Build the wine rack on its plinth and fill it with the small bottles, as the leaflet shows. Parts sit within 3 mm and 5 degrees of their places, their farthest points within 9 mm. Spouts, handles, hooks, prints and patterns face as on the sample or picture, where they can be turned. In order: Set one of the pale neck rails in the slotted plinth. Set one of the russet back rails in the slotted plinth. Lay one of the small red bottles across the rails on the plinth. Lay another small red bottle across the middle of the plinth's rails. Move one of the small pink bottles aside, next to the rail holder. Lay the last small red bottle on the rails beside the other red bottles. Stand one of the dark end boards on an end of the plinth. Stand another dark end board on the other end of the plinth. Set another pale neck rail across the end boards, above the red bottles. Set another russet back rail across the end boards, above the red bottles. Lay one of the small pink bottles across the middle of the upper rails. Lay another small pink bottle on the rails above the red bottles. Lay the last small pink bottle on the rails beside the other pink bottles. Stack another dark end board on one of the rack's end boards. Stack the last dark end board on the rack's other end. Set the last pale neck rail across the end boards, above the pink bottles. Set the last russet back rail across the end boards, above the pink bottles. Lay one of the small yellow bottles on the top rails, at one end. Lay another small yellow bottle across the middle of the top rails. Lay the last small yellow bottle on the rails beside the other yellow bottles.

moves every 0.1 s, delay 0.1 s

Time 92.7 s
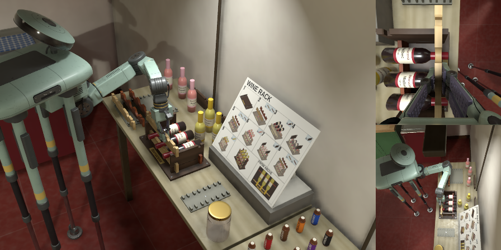C537 R478772594511598482413500450012e442730689

R500509500
R500508500
R500508500
R500508500
hold
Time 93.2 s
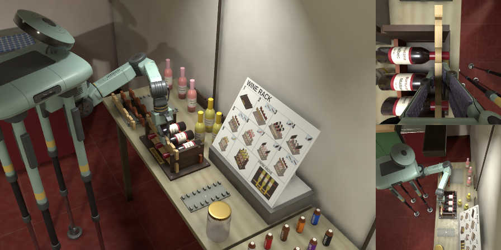C537 R478776594511598482413500450012e442732689

hold
R500502500500500500511
R500499500
R500491500
R500481500500500500518
R500474500
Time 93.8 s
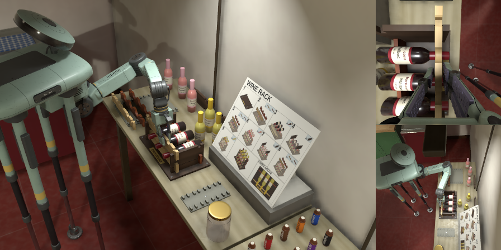C537 R478773594511598482413500450024e442730689

R500471501
R497475509
R493482519501501501500
R489488533503501501500
R485492543504500502500
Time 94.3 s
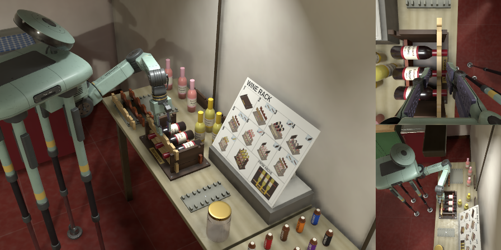C537 R476761600510598483413500451035e437725693

R482495551504500502500
R481497556504500503500e473509537
R480499557504500503500
R480501556504500503500
R480504558505500503500
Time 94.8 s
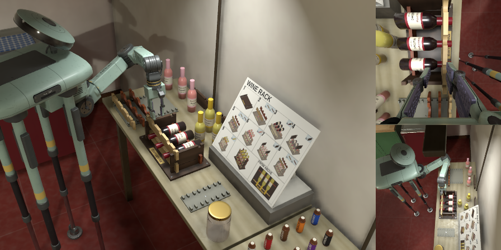C537 R465759628506599489413500451035e421730712

R481507556504500503500e455502530
R481513556504500503500e450503530
R481517556e444500526
R482520554503500502500e447506523
R482522554503500502500e445504518
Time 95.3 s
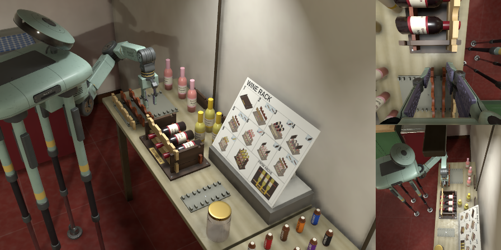C537 R455765657503600495413500451035e394732726

R483524552503500501500e449508514
R483524550503499501500e449506510
R484524546e454504505
R487522537502500501500e465508504
R491520526e478511503
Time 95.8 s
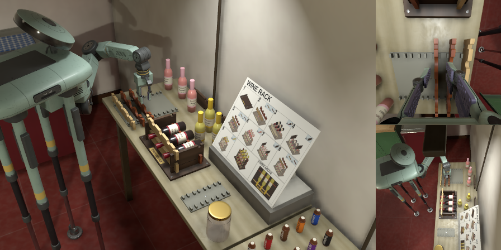C537 R445778683501600499413500450035e368737731

R495516516
R497509508
hold
hold
hold
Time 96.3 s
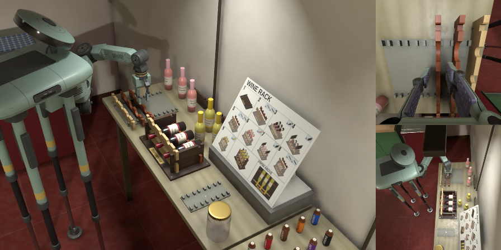C537 R443783689500600499413500451035e364739731

hold
R501510500501500501500
R501521500501500501486
R501528500
R500528500
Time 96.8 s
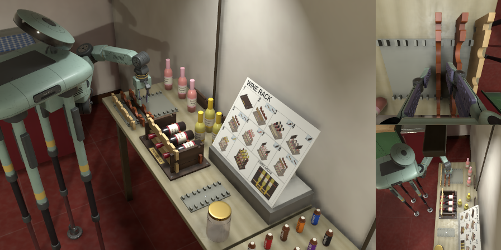C537 R443789689499600500413499451033e365742732

R500523500
R500515500
R500508500
hold
hold
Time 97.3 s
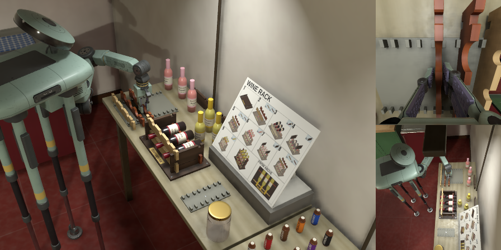C537 R443798689499600500413500451021e365746733

R500500500500500500479
hold
hold
hold
hold
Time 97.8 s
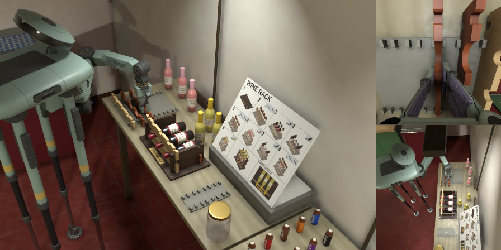C537 R443798689499600500413499451012e365746733

hold
R500499500
R500492500
R500484500
R500476500
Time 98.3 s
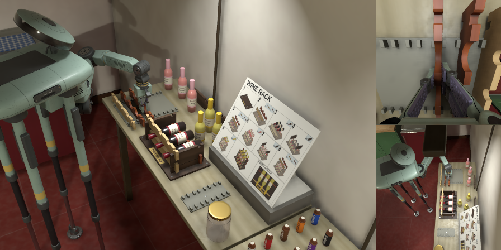C537 R443796689499600500413500451012e365744732

R500471500
R500472500
R500477500
R500487500
R500496500
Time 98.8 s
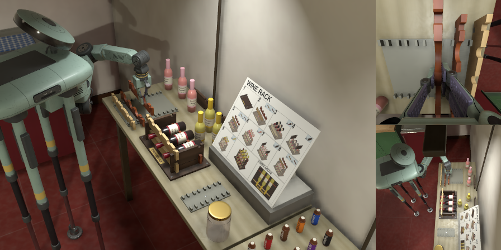C537 R443783689499600500413500451012e365738731

hold
hold
R503493497
R506486492
R512480485
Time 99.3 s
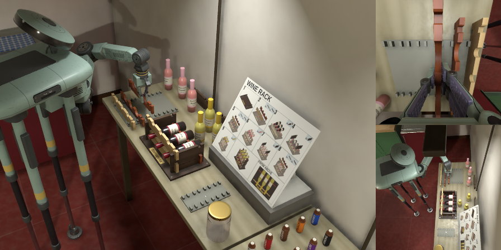C537 R444780688499600500413499451012e367736730

R518477477
R524475469499500499500
R528474464499501499500
R531474460
R532476458
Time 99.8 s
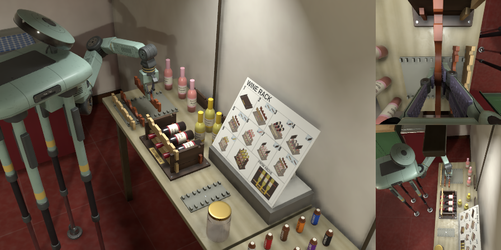C537 R457767672500600500413500451012e387725724

R532480456499500499500e546484477
R532483456e552498478
R533488454499501499500e553500474
R533493454e546494469
R532496453500500499500e546499467
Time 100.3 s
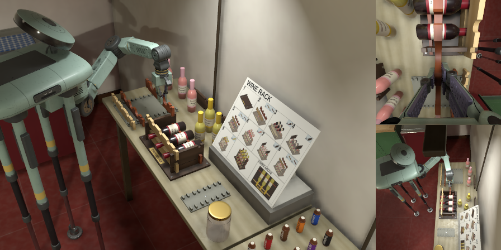C537 R475759648500600499412499452012e414720711

R532498452e548506465
R532500451501499499500e543504461
R531502452
R531504453
R531508457500499499500
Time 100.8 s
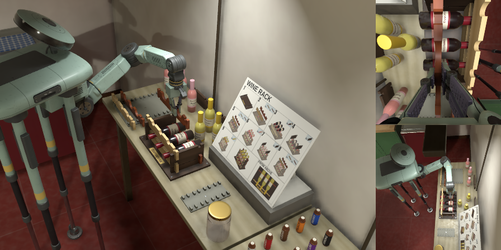C537 R493759623500600500413500451012e436721689

R530512463
R524515473
R517516483500500500500
R510516491
R505510497
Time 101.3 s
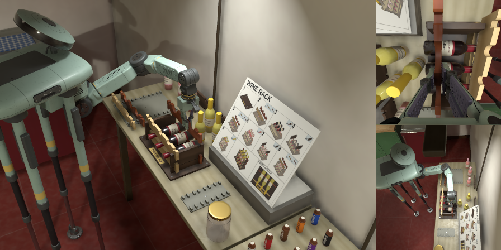C537 R504767609499600500413500450012e446725675

R501503500
hold
hold
R500504501
R500507502501500500500
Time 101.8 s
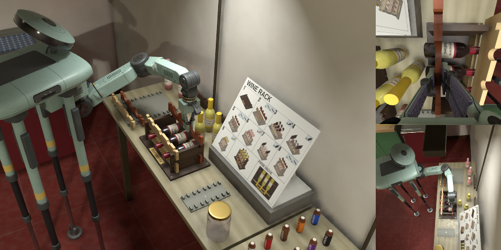C537 R504768609500600500413500450012e446725676

R500510502
R500511500
R500511500
R500509500
R500509500
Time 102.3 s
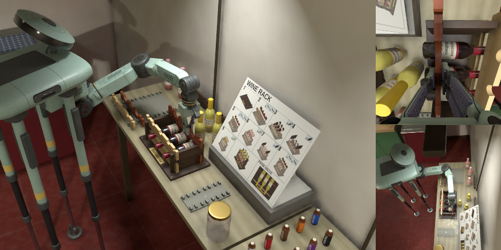C537 R504773609500600500413500450012e447727677

R500509500
R500509500
R500509500
R500505500
hold
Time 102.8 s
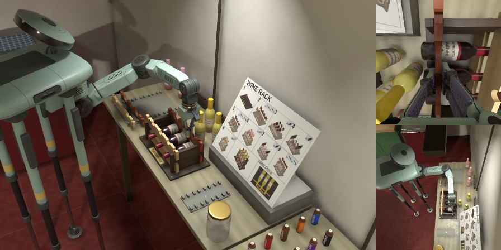C537 R504776609500600501413500450012e447728677

hold
R500502500500500500511
R500499500
R500492500
R500482500
R500474500
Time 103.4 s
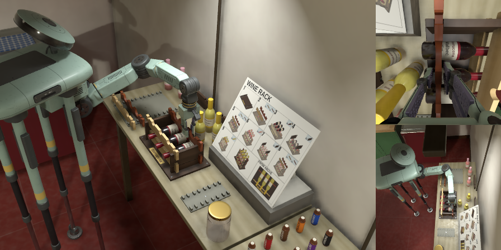C537 R504772609500600501413500450023e447727677

R499470501500500500540
R494472504501502500540
R489479510503504500540
R484485520506508501540
R481490531510512502500
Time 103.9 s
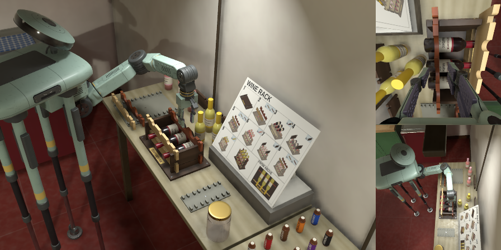C537 R500760614500600505410502456050e443721677

R487494542513514502500
R496498549515514503500
R506502555518514505500
R511504557519514505500
R513506558519515505500
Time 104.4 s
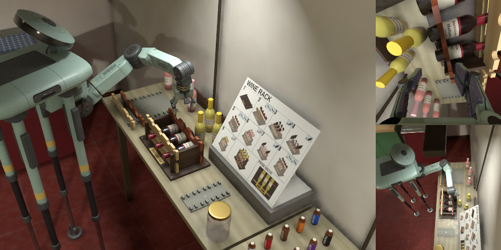C537 R498759640498594533402504482073e438717684

R512508558519515504500
R512509560521515502500
R511508557520515500500
R510508551518513500500
R508508543515510500500
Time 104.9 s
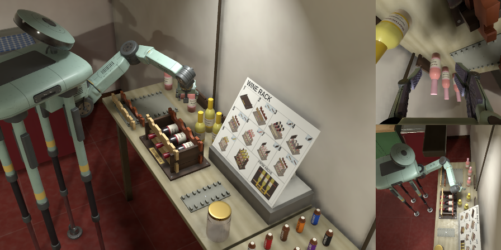C537 R503763670507578562400501509073e432716691

R507509532510507499500
R504508522506504499500
R502505511
hold
hold
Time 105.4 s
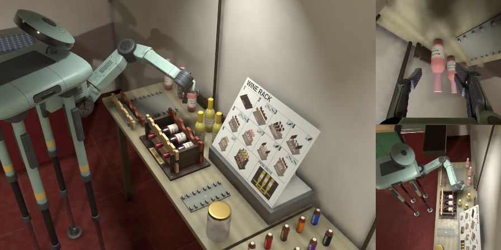C537 R505766680511571570401500516073e429716695

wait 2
R501506506
R502513513
R504521520
R505525524500501500500
R505526525
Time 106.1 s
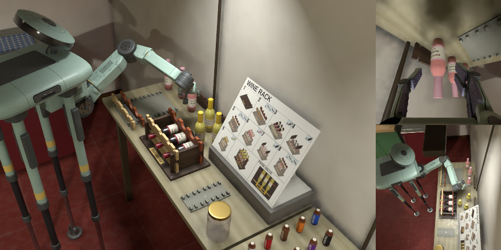C537 R506773686511571570401500516073e428719699

R504525525500500500487
R504522521
R503516517
R502511512
R501508508
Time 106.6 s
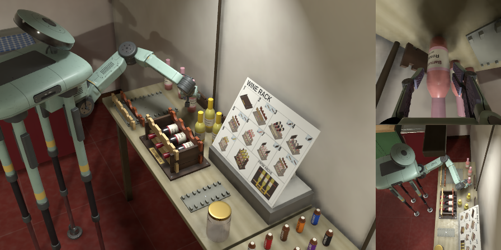C537 R508784698511571570401500516060e426724704

R501505504
hold
hold
R500499499500500500478
hold
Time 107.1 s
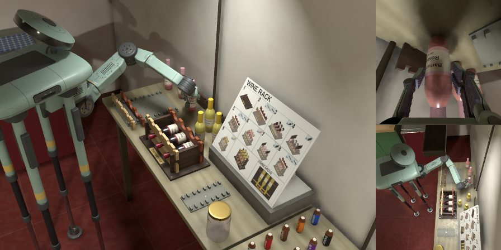C537 R508786699511571570401500516060e426725704

hold
hold
hold
hold
R500499500
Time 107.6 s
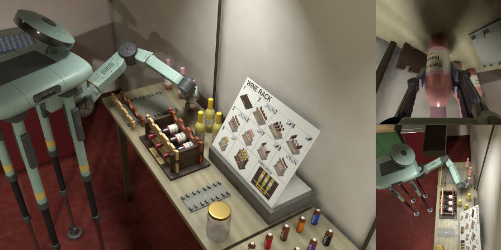C537 R508786699511571570401500516049e426725704

R500494500
R500488500
R500479500
R500475500
R500474499
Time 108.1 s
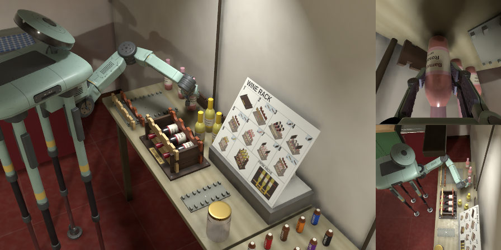C537 R508780699511571569401500516049e425722703

R499479499
R499487500
R500495500
hold
hold
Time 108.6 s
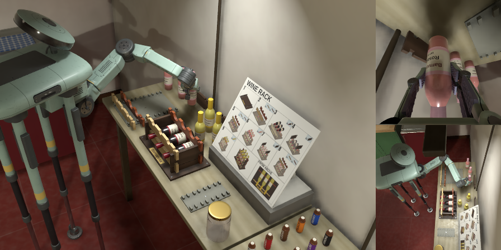C537 R508774699511571569401500516049e424719702

R497493494499498498500
R495488488497495495500
R492484479495491491500
R489485472492487489500
R487484465490484487500
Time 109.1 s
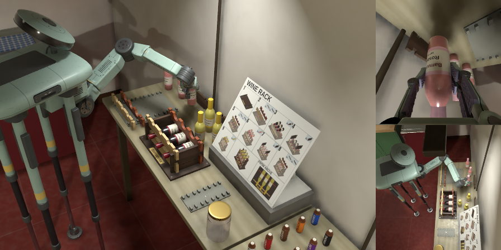C537 R506769693512574567401510507049e423717701

R486484461488482485500e501498498
R485485459488481484500
R485487460488481484500
R485487459488481484500
R485486459488481484500
